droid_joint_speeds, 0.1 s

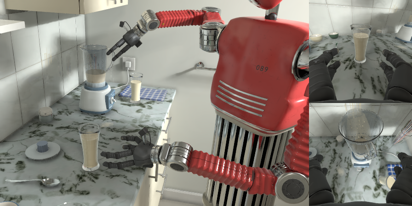R joints 82 137 -82 132 -117 55 -40, 229 -679 313, 51 -49 -71, -69 -72 0, 126, tips 18 -92 135, 18 92 135, -18 91 135, -18 -92 135. L joints 15 4 -43 95 -135 28 -121, 487 -175 106, 50 -84 -21, -86 -51 0, 105, tips 18 61 147, 18 -60 146, -18 -60 147, -18 60 147. Torso joints 586. Camera 889 613 651, -53 -76 -38, -83 56 5

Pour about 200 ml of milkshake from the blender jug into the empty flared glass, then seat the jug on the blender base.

[0.00, -0.05, -0.04, -0.04, -0.04, -0.02, 0.02, 0.00, 0.000, 0.000, 0.000, 0.000, 0.000, 0.000, 0.000, 0.000, 0.000, 0.000, 0.000, 0.000, 0.05, -0.01, -0.03, -0.09, 0.05, -0.05, -0.03, 0.16, 0.000, 0.000, 0.000, 0.000, 0.000, 0.000, 0.000, 0.000, 0.000, 0.000, 0.000, 0.000, 0.000]
